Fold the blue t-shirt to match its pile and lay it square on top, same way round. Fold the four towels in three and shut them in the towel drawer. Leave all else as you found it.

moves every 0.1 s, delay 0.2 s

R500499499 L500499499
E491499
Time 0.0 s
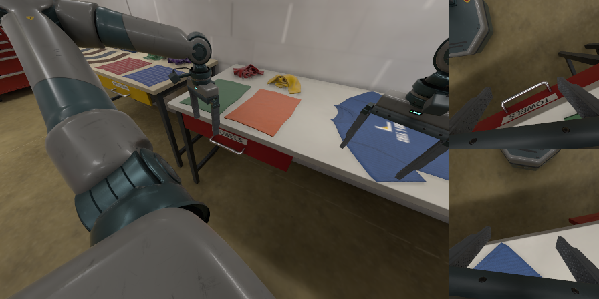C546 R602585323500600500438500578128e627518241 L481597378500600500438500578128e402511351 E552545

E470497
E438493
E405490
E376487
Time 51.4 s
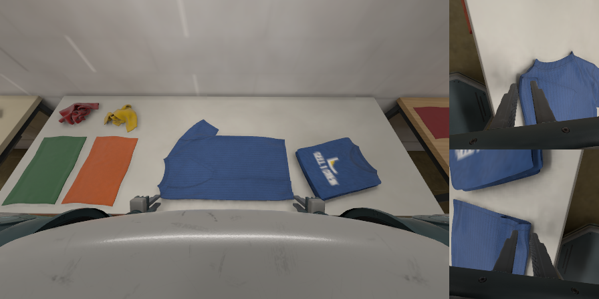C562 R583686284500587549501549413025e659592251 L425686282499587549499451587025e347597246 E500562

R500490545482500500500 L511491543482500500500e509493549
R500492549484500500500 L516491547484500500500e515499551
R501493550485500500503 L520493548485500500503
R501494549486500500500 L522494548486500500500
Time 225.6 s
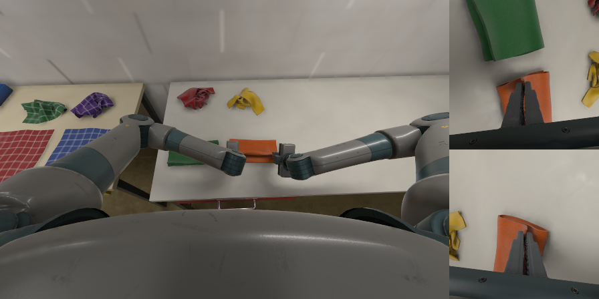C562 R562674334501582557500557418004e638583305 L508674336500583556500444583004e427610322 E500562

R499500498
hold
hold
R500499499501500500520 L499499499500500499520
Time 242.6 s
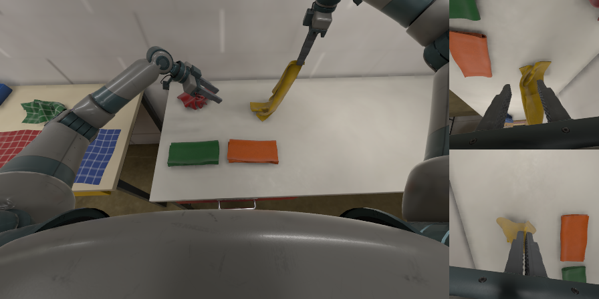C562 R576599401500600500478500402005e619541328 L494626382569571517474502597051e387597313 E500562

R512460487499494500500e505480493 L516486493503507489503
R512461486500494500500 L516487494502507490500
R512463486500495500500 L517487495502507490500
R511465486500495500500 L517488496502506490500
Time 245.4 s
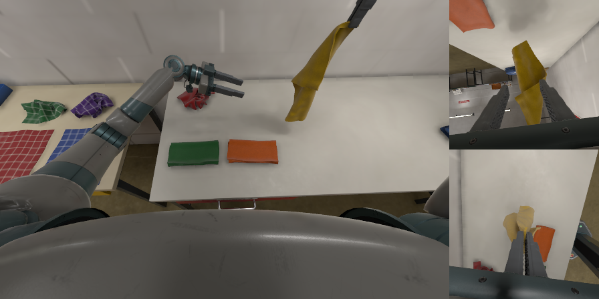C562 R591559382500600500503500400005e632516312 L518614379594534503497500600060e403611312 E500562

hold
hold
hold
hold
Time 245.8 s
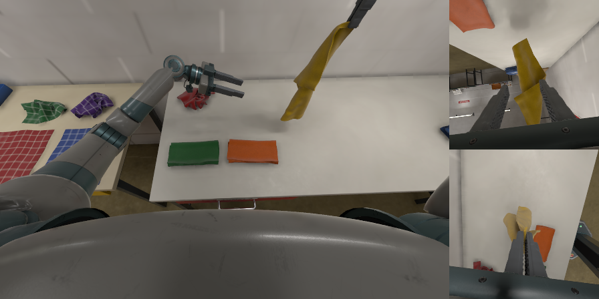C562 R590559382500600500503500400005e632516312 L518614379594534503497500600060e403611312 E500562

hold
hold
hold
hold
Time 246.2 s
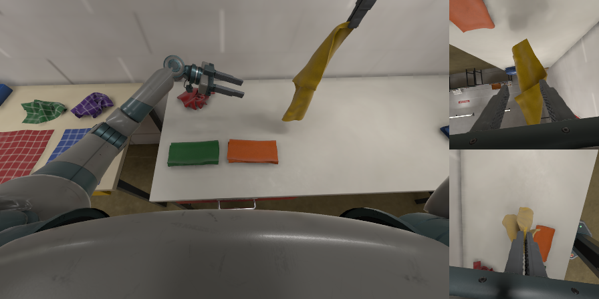C562 R590559382500600500503500400005e632516312 L518614379594534503497500600060e403611312 E500562

hold
hold
hold
hold
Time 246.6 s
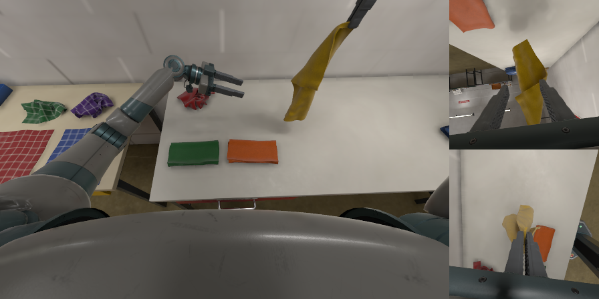C562 R590559382500600500503500400005e632516312 L518614379594534503497500600060e403611312 E500562

hold
hold
hold
hold
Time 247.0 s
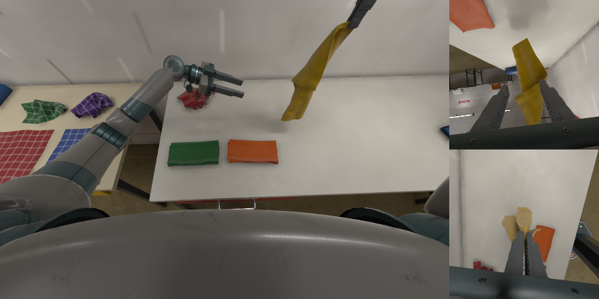C562 R590559382500600500503500400005e632516312 L518614379594534503497500600060e403611312 E500562

hold
hold
hold
hold
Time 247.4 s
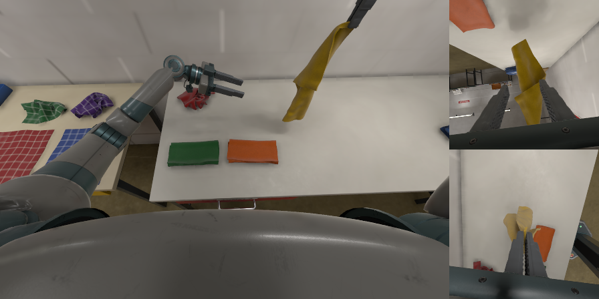C562 R590559382500600500503500400005e632516312 L518614379594534503497500600060e403611312 E500562

hold
hold
hold
hold
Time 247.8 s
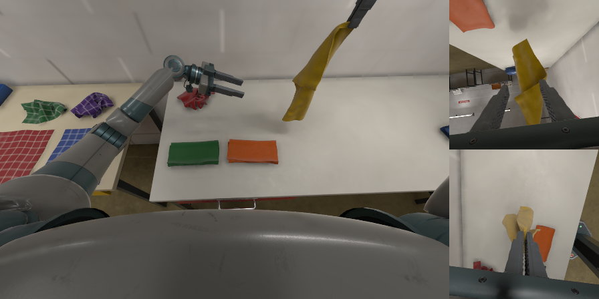C562 R590559382500600500503500400005e632516312 L518614379594534503497500600060e403611312 E500562

hold
hold
R498499499500500500500
R498499499500501500500
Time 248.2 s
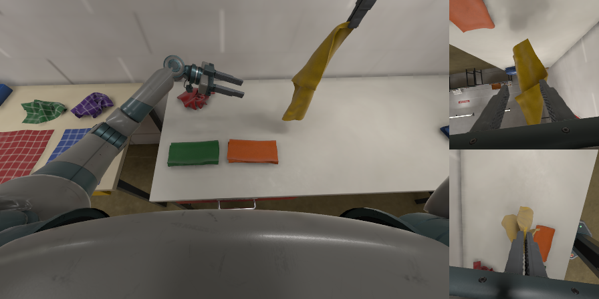C562 R590559382500600500503500400005e632516312 L518614379594534503497500600060e403611312 E500562

R498499498 L499498498
R498498498500502500500 L499498498501499500500
R497498497500503500500 L499497498
R496498497500504500500 L499497497501499500500
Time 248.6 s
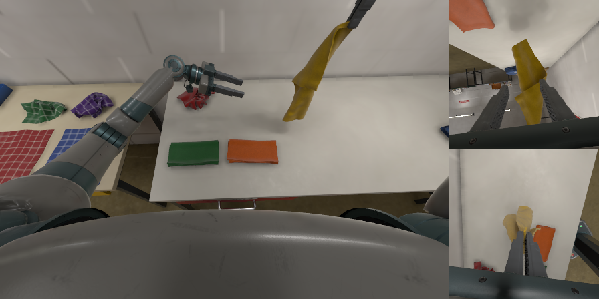C562 R590559382500600500502500400005e632516312 L518614379594534503497500600060e403611312 E500562

R496498497500505500500 L499497497501499500500
R496499497500506500500 L499497497
R496499497500506500500 L499497497502499500500
R495499496500507500500 L499496497502498501500
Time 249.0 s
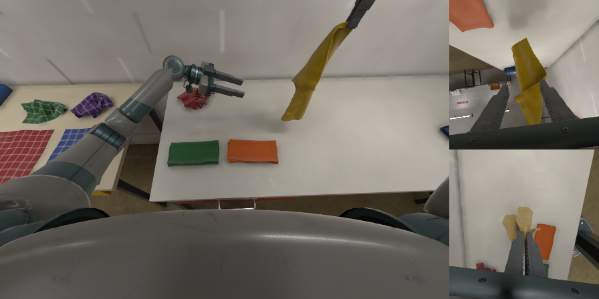C562 R590559382500600500497500400005e632516312 L518613379594534504496499600060e402611312 E500562

R495499496500508500500 L499496497
R494498496500509500500 L499495496502498500500
R494498496500510500500 L499495496502498500500
R493498496500510500500 L500494496502498500500
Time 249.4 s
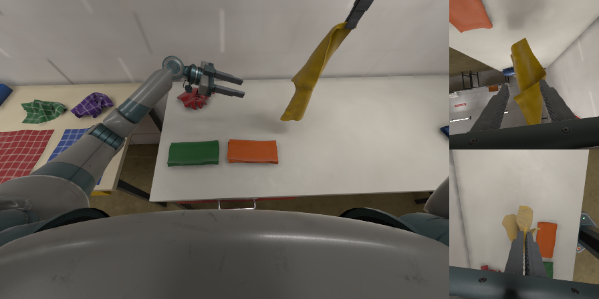C562 R588559381500600500489500401005e632516312 L518612378593535507494497600060e401611311 E500562

R493499496500511500500 L500494495502498501497
R493499495500512500500 L500494495503498501500
R493499495500513500500e497496501 L500493495503498500500
R493498495500514500500 L499493495503497500500
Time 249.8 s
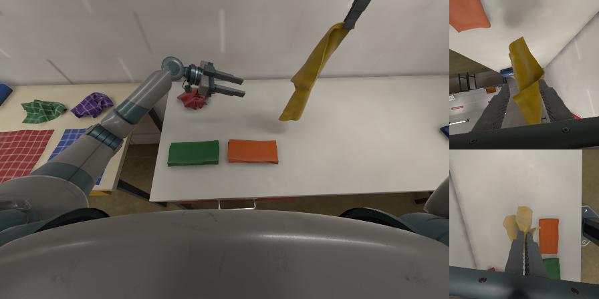C562 R586559380500600500477500403005e632516312 L518611377593535510492495600057e400611311 E500562

R492498495500514500500 L499493495503497500500
R491498494500515500500 L499493495503497501500
R490499494500515500500 L500493494503497501500
R490499494500516500500 L500492494503497501500
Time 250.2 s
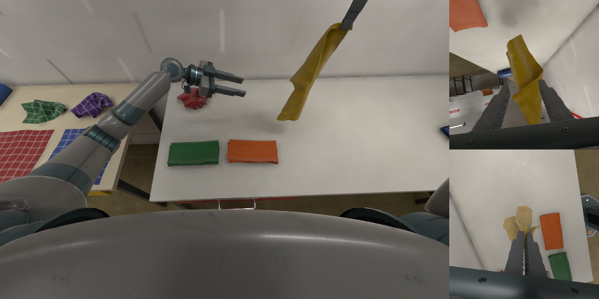C562 R584559379500600500462500408005e632514312 L518609376592535514488491599057e398610310 E500562

R491499494500517500500 L500492494504497501500
R491499494500518500500 L500492494504496501500
R490499494500518500500 L500492493504496501500
R490499493500518500500 L500492493503496501500
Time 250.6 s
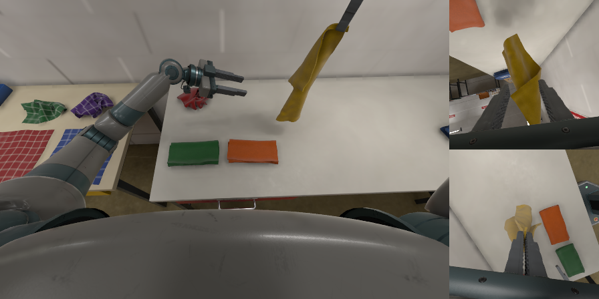C562 R581559377500600500445500417005e631514312 L519607375591536519485487598057e396610309 E500562

R490498493500518500500e496495501 L501491494503497500497
R490498493500518500500e496494501 L501491494503497501500
R490498494500517500500 L502492494504497501500
R490499494500517500500 L502492494504496501500
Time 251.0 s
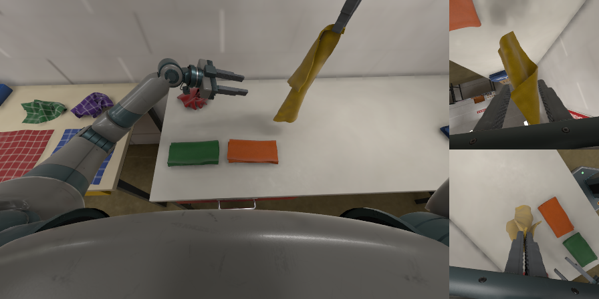C562 R578559375500600500429500430005e631513312 L519604373590536524481483597054e395610309 E500562

R490499494500517500500 L504492494504496501500
R490499494500516500500 L505492494504497501500
R491499494500516500500 L505492494503497501500e503500503
R492499495500515500500 L505493494503497500500e503500503
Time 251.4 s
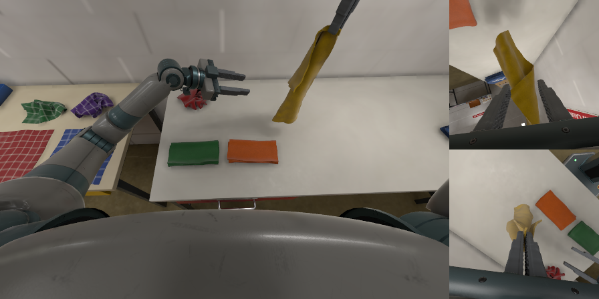C562 R575559374500600500416500446005e630511312 L520602371588537530477479595054e395610308 E500562

R492499495500515500500 L505492495503497500500e504501502
R492498495500514500500 L505493495503497500500
R492498495500513500500 L506493495503497501497
R493499495500512500500 L506494495
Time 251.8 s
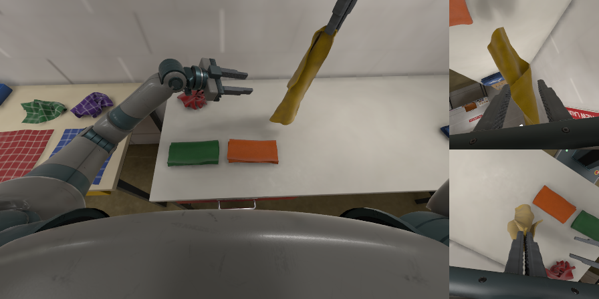C562 R573559373500600500408500461005e630510312 L522599370587536534474475593054e396610309 E500562

R493499495500512500500 L506494495503498501500
R493499496501512500500 L506494496503498500500
R493498496501511500500 L505495496502498500500
R494498496500510500500e496495501 L505495496502498500500
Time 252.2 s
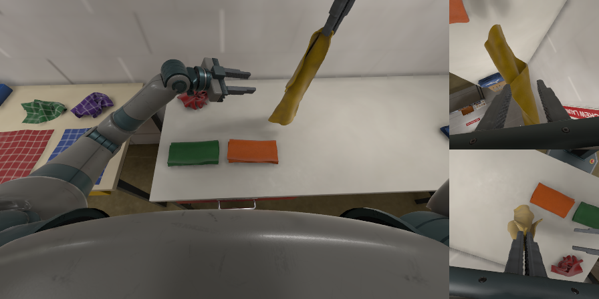C562 R571559371500600500403500475005e629509312 L524598369585536538471472592051e399612309 E500562

R494499495500510500500 L505495496502498501500
R495499496500509500500 L505495496502498501500
R495499496500509500500 L505495496502498500500
R495498497500508500500 L504496496
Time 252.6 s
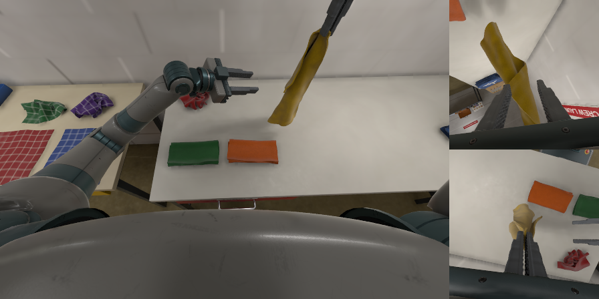C562 R569559370500600500401500487004e628508312 L526596368584535540469470590051e401613310 E500562

R495499497500507500500 L504496497502499500500
R495499497500506500500 L503496497
R496499497500506500500 L503497497501499501500
R496498497500506500500 L503497497501498501500
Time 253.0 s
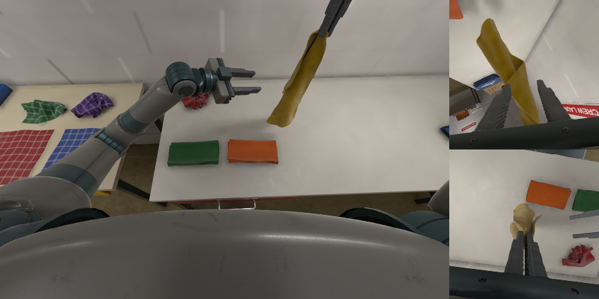C562 R567559370500600500400500495004e628507312 L528595367584535543468468589051e403614310 E500562

R497498497500505500500 L503497497
R497499497500504500500 L502497497501499500500
R498499497500504500500 L501498498
R498499498 L501498498
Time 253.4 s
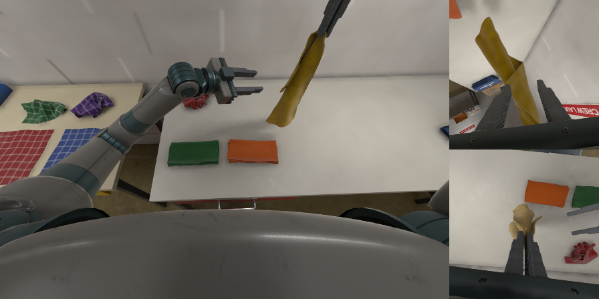C562 R567559369500600500400500502004e627506312 L529595367582535544467467588051e406614311 E500562

R498498498500502500500
R498499498500502500500 L500498498501499500500
hold
hold
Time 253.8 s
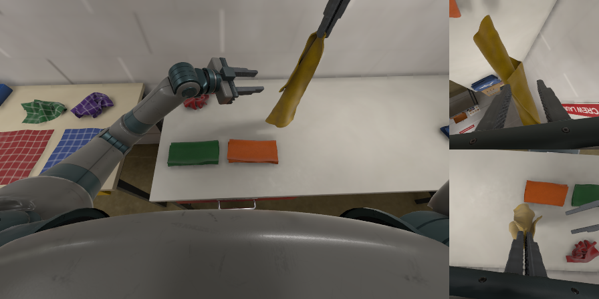C562 R566559369500600500400500505004e627506312 L530594367582535545467466588051e406615311 E500562

L500499499500500500500
hold
hold
L499499498
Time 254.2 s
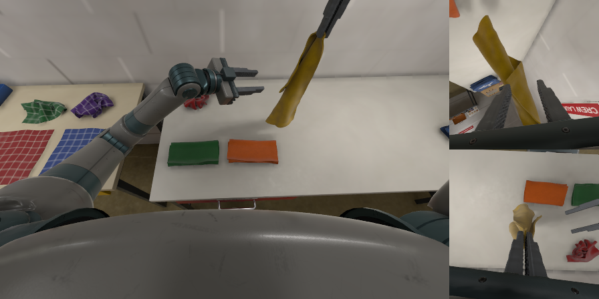C562 R566559369500600499400500505004e627506312 L530594367582535545466466588051e407615311 E500562

hold
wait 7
L500500497
L501500495501499499497
L504502491501497499500
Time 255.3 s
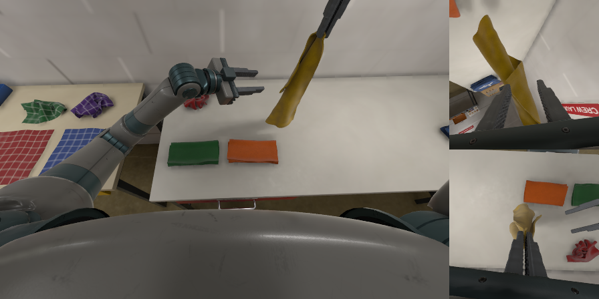C562 R566559369500600499400500505004e627506312 L530594366582535545466466588051e407615311 E500562

L507503488502495499495
L511506483503492498500
L514508480504490498496
L517509478505488497500
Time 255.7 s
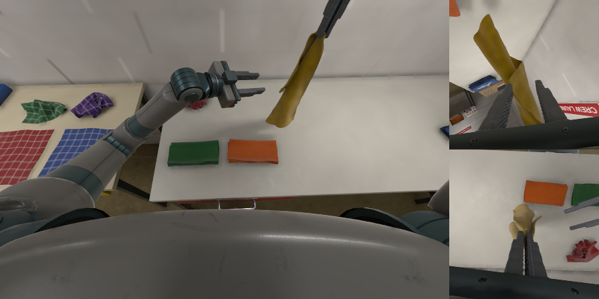C562 R566559369500600499400500505004e627506312 L531595364581534548464465586045e409618309 E500562

L518509480506486496496
L518508483506484496500
L517508486506484496496
L515506490506484496500
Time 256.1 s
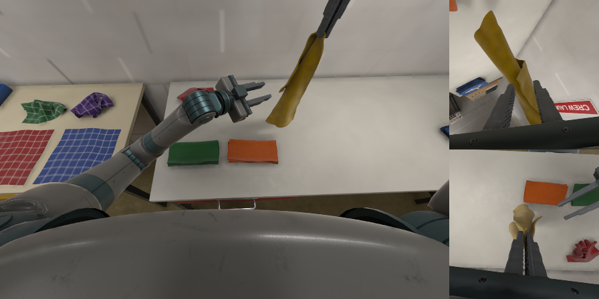C562 R566559369500600499400500505004e627506312 L537598358575529559452462579037e421630301 E500562

L514506493506484496500
L513504499505486496500
L513503504504488497497
L510502509503491498500
